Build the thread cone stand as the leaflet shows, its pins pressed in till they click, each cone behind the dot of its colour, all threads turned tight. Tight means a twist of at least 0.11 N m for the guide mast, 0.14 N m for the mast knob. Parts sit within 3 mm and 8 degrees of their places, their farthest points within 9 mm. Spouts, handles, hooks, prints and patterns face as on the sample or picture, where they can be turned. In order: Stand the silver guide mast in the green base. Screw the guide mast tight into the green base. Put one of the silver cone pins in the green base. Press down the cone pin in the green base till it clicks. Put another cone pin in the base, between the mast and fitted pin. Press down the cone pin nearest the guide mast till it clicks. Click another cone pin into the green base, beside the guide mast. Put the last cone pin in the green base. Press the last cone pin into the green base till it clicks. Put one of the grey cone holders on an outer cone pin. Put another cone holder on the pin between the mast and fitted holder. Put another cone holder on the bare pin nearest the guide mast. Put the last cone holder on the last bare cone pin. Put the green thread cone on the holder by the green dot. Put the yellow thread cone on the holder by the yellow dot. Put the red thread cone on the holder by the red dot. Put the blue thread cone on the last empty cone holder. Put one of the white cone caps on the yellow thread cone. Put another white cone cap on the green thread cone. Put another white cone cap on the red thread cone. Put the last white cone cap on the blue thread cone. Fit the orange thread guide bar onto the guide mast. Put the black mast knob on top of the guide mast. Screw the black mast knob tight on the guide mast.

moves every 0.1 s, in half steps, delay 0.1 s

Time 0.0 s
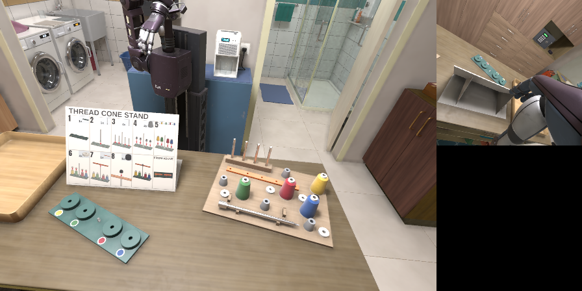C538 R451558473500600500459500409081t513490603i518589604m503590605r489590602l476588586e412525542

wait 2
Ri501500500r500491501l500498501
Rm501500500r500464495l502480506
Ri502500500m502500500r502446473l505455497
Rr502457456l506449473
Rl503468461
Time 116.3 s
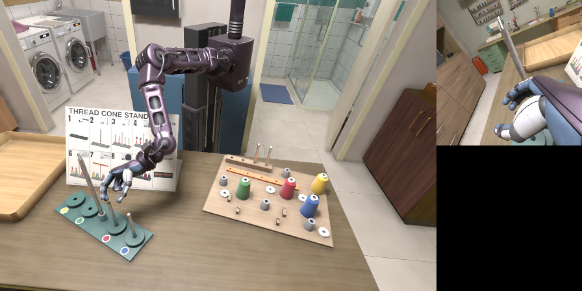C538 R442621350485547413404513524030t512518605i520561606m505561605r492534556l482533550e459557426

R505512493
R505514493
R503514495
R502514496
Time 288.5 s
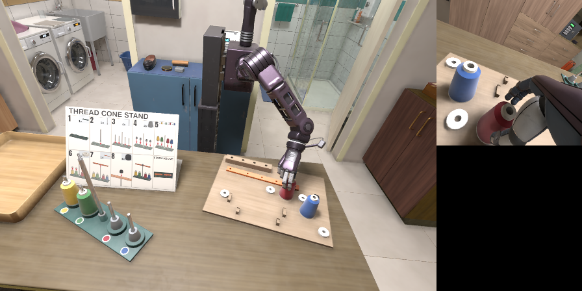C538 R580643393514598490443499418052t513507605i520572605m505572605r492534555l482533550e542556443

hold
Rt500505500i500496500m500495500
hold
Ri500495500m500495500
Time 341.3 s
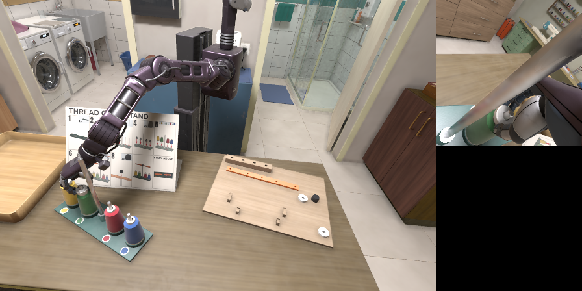C538 R411632365498600498407497464025t513518605i520555605m506556605r492536547l481535542e457567426

R489514491
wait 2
R489512491
R489510491t501521495i499490497m499491497
Rt500507499i500496499m500497499
R489510491t500499500i500501500m500501500
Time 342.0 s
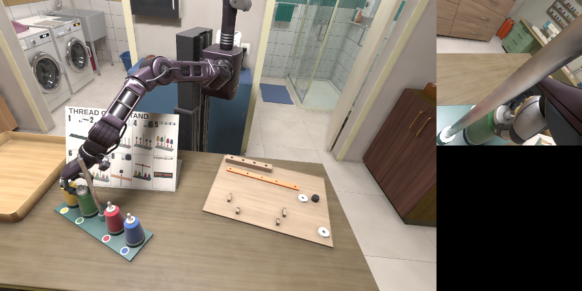C538 R411632365498600498407497464026t513517605i520555605m505556605r492536547l481535542e457567426

Rt500497500i499503500m500503500
Rt500496500i499505500m500505500
Rt500493500i500511500m500510500r500500503l500499503
Rt500496500i500509500m500507500r500499503l500499502
Rt500499500i500505500r500498506l500499504
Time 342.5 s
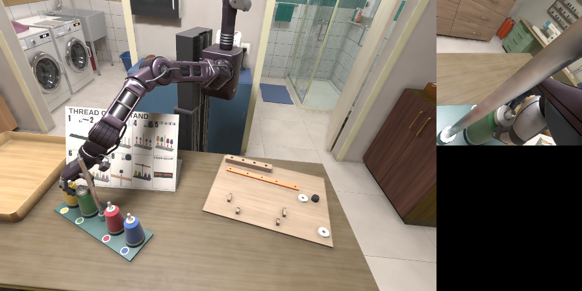C538 R411633365498600499407498464037t513512605i519562605m505562605r492536548l481535543e457567426

R489500491i500501500r500500503l501498503
R489476491t500502500r500500503l501498503
R489452491t500501500r500499502l501499503
R491462492r500499503l500500501
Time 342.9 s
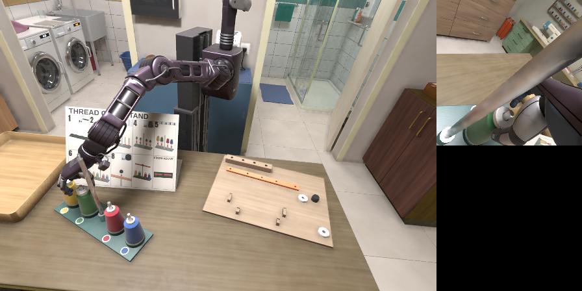C538 R410631365498600499407498464043t513511605i520567605m505566605r492535553l482533547e457566427

R492486491l500500501
Rl500500501
hold
hold
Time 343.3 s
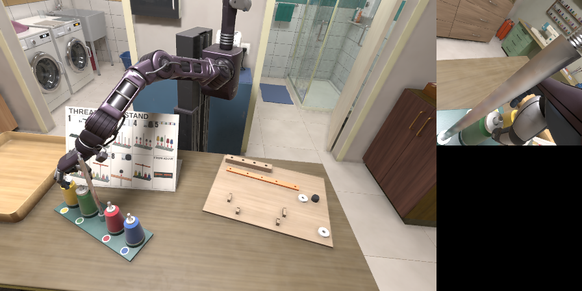C538 R411625365498600499407497464042t513512605i520567605m505566605r492534555l482533549e457563428

hold
R505496503503500500500t500499500i500501500m500501501
R523488514504500502500
R552484529505496503500m500501500
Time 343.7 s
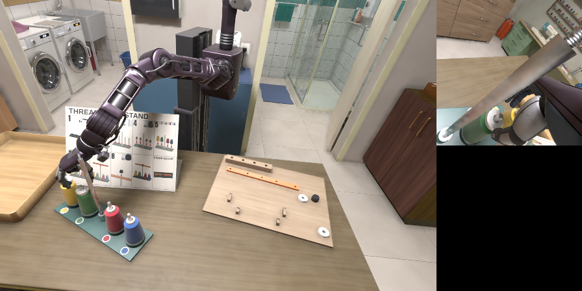C538 R412624366498600500407498464043t513511605i520567605m505567605r492534556l482533550e458562428

R578488537507492502500
R597496540508488501500
R604502536506486500500e557394543
R607506531506484500500e560406540
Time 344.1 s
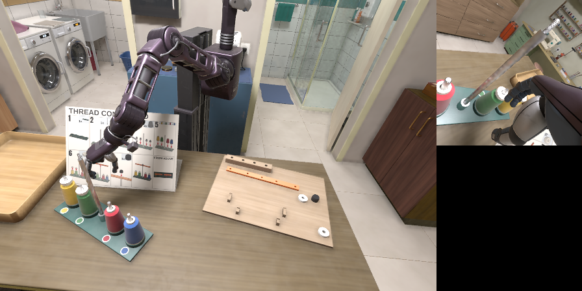C538 R429622375496600503409497458044t513511605i520568605m505567605r492534556l482533550e465546432

R610508528504480499500e561416539
R612510524504478499500e560426535
R612512521503478500500e557436535
R612512518503478500500e552444531
